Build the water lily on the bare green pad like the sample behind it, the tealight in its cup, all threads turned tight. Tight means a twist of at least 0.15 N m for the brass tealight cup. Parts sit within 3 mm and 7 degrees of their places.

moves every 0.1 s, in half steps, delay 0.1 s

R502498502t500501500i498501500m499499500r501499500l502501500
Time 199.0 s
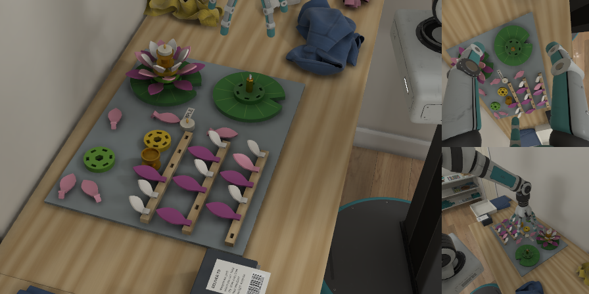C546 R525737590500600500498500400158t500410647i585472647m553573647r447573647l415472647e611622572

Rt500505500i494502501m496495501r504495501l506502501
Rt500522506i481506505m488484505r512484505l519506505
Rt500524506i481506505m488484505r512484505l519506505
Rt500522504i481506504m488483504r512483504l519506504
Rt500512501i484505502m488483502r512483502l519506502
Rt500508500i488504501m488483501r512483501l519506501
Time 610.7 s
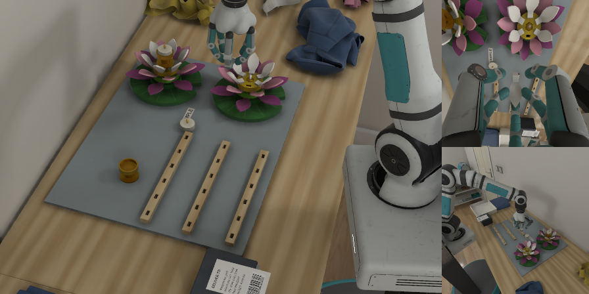C546 R516759575499600495545496411041t500460647i539488647m511514647r485521646l484493646e581657510

B476468500
R502500502 B477470500
B483478500
B492490500
hold
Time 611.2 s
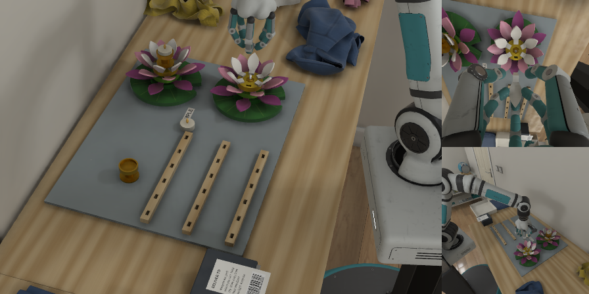C546 R529759591499600494545495411041t500460647i539488647m511514647r485521646l484493646e592657524

hold
hold
hold
hold
hold
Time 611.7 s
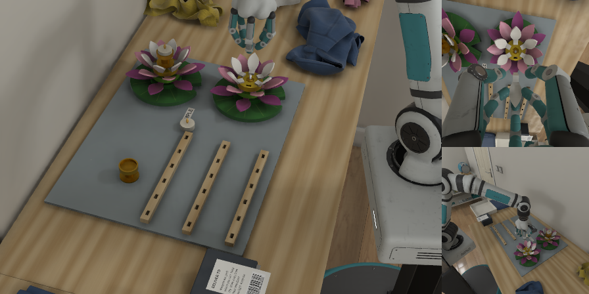C546 R528759590499600495545496411041t500460647i539488647m511514647r485521646l484493646e593657524

hold
R502514502
R502532504
R502556504
R502574504
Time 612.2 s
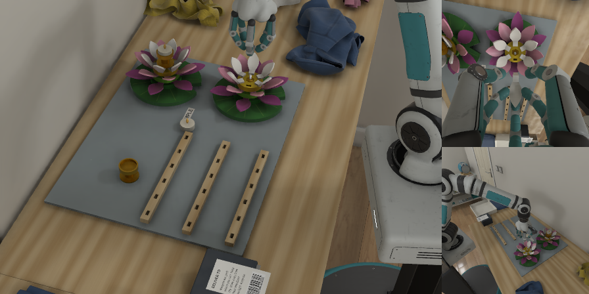C546 R528764591499600494545495411041t500460647i539488647m511514647r485521646l484493646e591658527

R502584502
R502580500
R502558500
R502536498
R502516498
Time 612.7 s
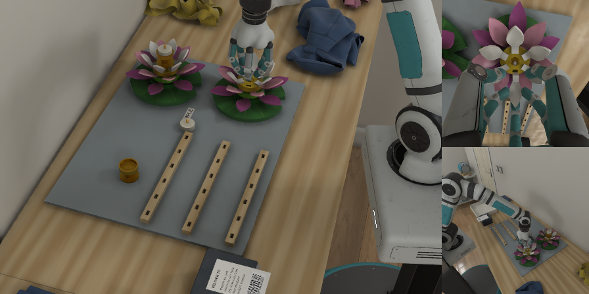C546 R528784592499600494545495411041t500460647i539488647m511514647r485521646l484493646e585663533

hold
hold
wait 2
R500502498502498500500
R498504496504498498500
R499508494
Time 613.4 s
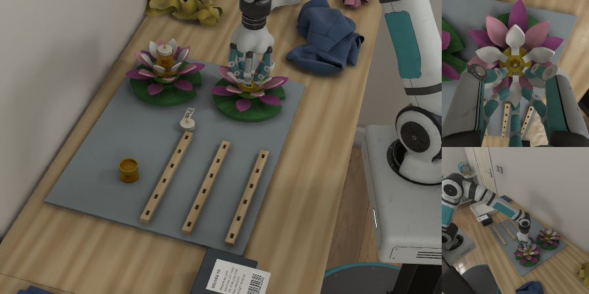C546 R528785591499600495546496411041t500460647i539488647m511514647r485521646l484493646e584663533

R501508494
R501506494
R502504498
hold
R502500500
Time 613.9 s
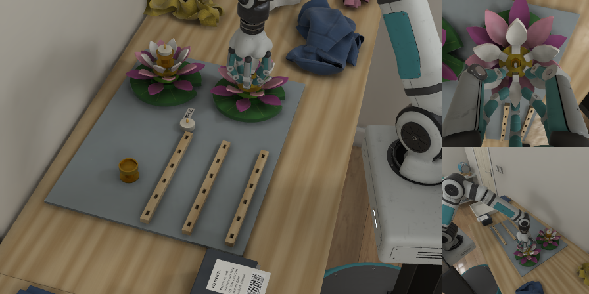C546 R528788590500600496546496411041t500460647i539488647m511514647r485521646l484493646e584664533

hold
hold
R502502498
R502506498
R500506500
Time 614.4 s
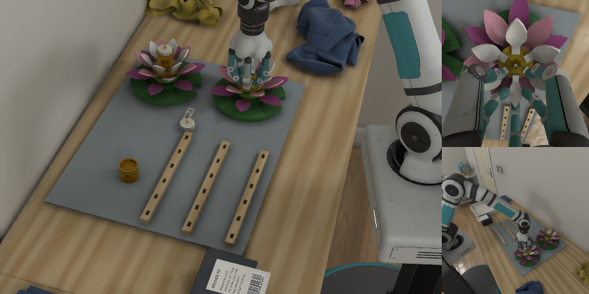C546 R528788590500600496546496411041t500460647i539488647m511514647r485521646l484493646e583664534

R502506500
R502504500
R502502498
hold
hold
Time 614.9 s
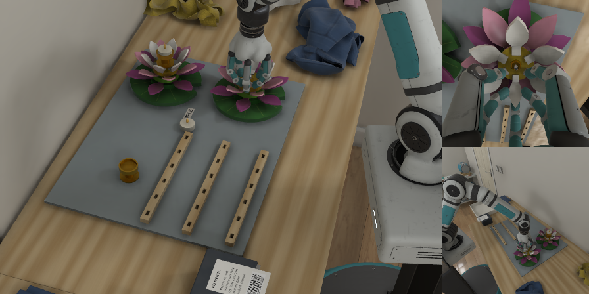C546 R528790590500600496546496411041t500460647i539488647m511514647r485521646l484493646e583664534

R502498500
hold
Rm504506500r494508500l492497500
Rm505507499
Rl492497499
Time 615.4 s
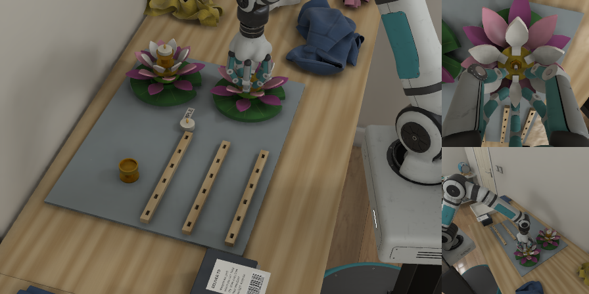C546 R528790590500600496546496411047t500460647i539488647m513517646r481526646l480492646e583664534

Rm504506500l492498500
Rm501502501l497500501
Rl499501501
hold
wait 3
R502486500t500504500i497501500m505507500r501499500l492498500
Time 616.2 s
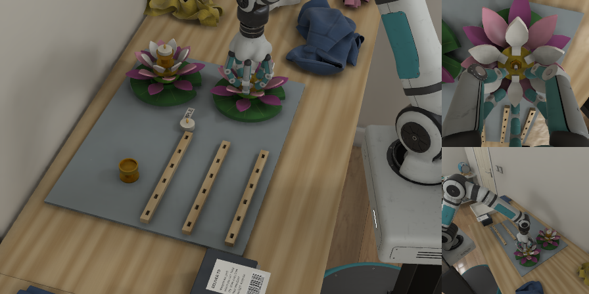C546 R528790590500600496546496411053t500459647i539488647m516522647r479529647l474491647e583664534

R500470498500498500500t500505500i495501500
R489452489
R474442474502496500500i497501500
R449450452502492502500t500501500
R427470430500488502500
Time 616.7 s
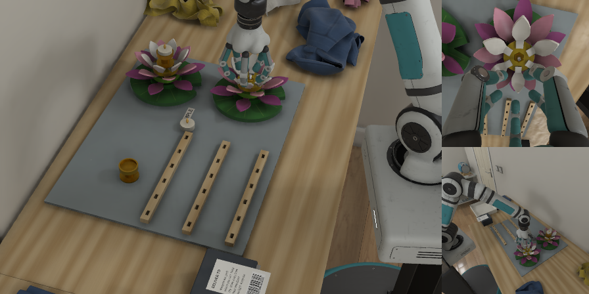C546 R524779587500600497548497413055t500464647i534489647m521528647r480528646l467489647e585661528

R414486419500486500500
R410496416500486500500
R408498414500486502500
R408498414502486502500
R408498414502486502500
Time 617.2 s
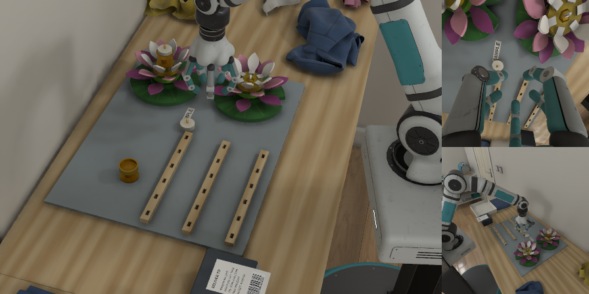C546 R502777567500600498558498419055t500465647i534489647m521529647r480528646l467489647e577663523

R410500414500486502500
R410500416500486502500
R408504416500486502500
R408522416500486500500
R412542418500486500500
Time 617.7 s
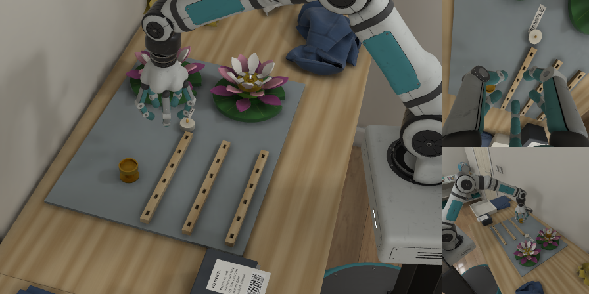C546 R473778541500600500570500428055t500465647i534489647m521529647r480528646l467489647e559673514

R425562431500488502500
R443572447500492504500
R469558469500496502500
R489536489500498502500
R498514500
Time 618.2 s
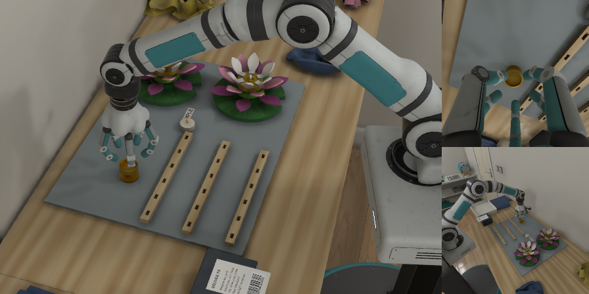C546 R457794526500600501575500434055t500465647i534489647m521529647r480528646l467489647e547685510

hold
R502498502
hold
R502500502
R502510502
R502522502498500500500
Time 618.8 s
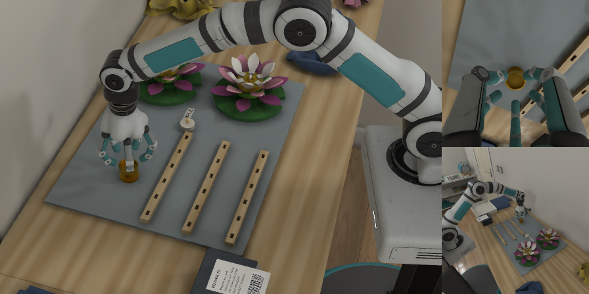C546 R457796526499600500575501434055t500465647i534489647m521529647r480528646l467489647e546686511

R502526502
R502524502
R502518502
R502514500
R502508500
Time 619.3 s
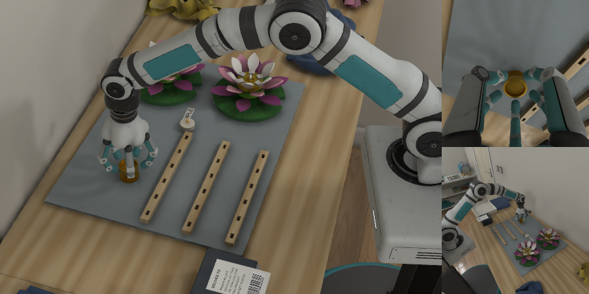C546 R457802526500600500575500434055t500465647i534489647m521529647r480528646l467489647e544688511

R502504500
hold
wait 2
Rt500503500i497501500m497497500r502497500l503501500
Rt500505500i495501500m496495500r503496500l505501500
Rt500505500
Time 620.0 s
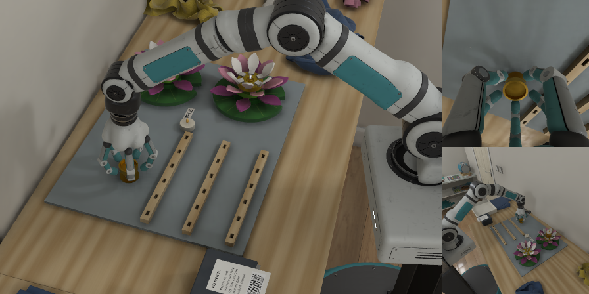C546 R457803526500600500575500434054t500465647i533489647m521528647r480528646l467489647e544689511

Rt500504500i495502500r502496500l504501500
Rt500503499i495502498m496495498r503496498l505502498
Rt500507497i490503496m493491495r506491496l510504496
Rt500511495i486505493m490486492r510487493l515505493
hold
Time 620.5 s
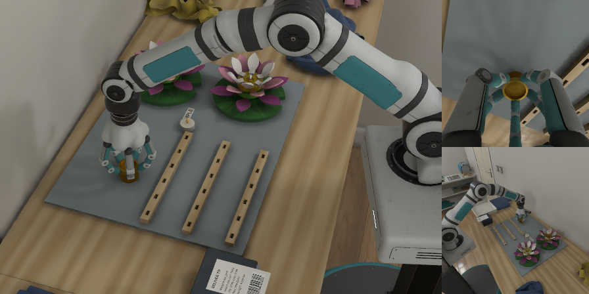C546 R457803526500600500575500434042t500471646i527491646m517523646r483524646l472491646e544689511

R504492504
R507480505l514505493
R520456518500502500500
R540430539500504500500r509487493
R560412563500508500500
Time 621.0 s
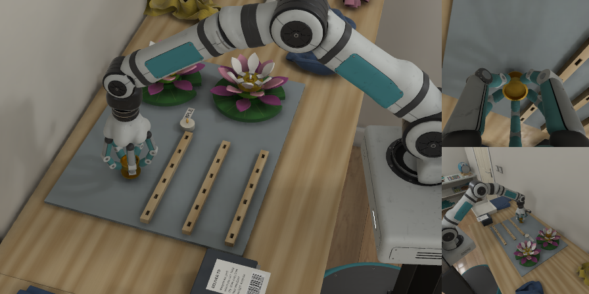C546 R460797529500600500575500434041t500472646i527491645m517523646r483523646l473491646e549682513

R580406581500512500500
R588410588500512498500
R591420590500512498500
R591442592500514498500
R591468592500514500500
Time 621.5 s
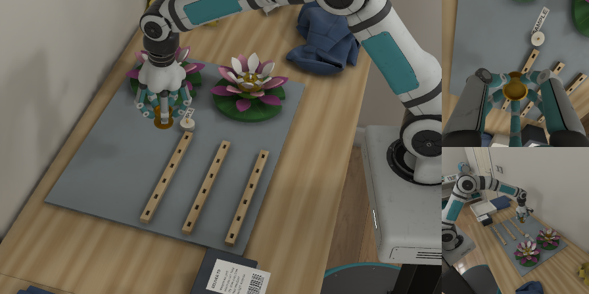C546 R479776549499600500568500427041t500472646i527491645m517522646r483523646l473491646e566668517

R591486592500512500500
R591494590502512498500
R591498590502512498500
R591498590500514498500
R591500590500514500500
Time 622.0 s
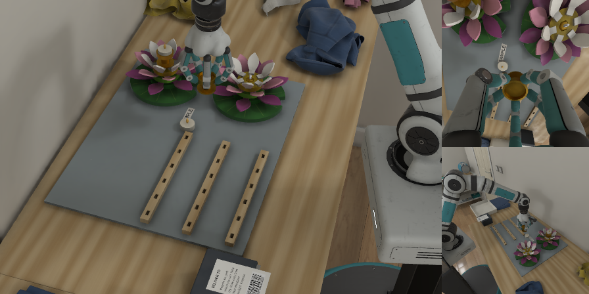C546 R506771576499600499558500418041t500472646i527491645m517522646r483523646l473491646e581661525

R591502590502512500500
R582512583502510500500
R568530568500510498500
R548540546500508498500
R524534524
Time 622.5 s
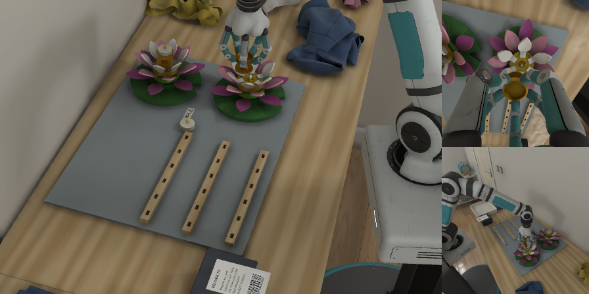C546 R526775597499600499549499413041t500472646i527491645m517522646r483523646l473491646e586662532

R511520507
R504506500
R502500498502500500500
hold
Ri487504494m490488493
